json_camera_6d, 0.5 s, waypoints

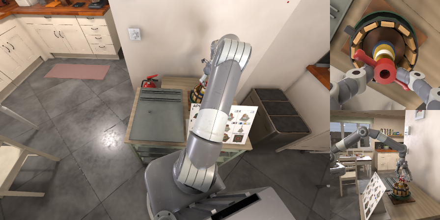R 324 -212 982, 1 57 82, 87 -41 27, 32, tips 0 -29 175, 30 94 177, 0 26 177, -30 102 174. Base. Camera 908, 0 -58 -81
{"arm": {"position": [0.324, -0.212, 0.982], "rotation": [-0.494, -0.712, 0.499, 0.869, -0.414, 0.270], "gripper": 0.032, "thumb": [0.000, -0.029, 0.175], "index": [0.030, 0.094, 0.177], "middle": [0.000, 0.026, 0.177], "ring": [-0.030, 0.102, 0.174]}, "base": [0.000, 0.000, 0.000]}

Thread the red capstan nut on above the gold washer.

{"arm": {"position": [0.324, -0.205, 0.991], "rotation": [-0.493, -0.713, 0.499, 0.870, -0.414, 0.269], "gripper": 0.018, "thumb": [0.000, -0.010, 0.169], "index": [0.030, 0.094, 0.177], "middle": [0.000, -0.001, 0.167], "ring": [-0.030, 0.108, 0.169]}, "base": [0.000, 0.000, 0.000]}
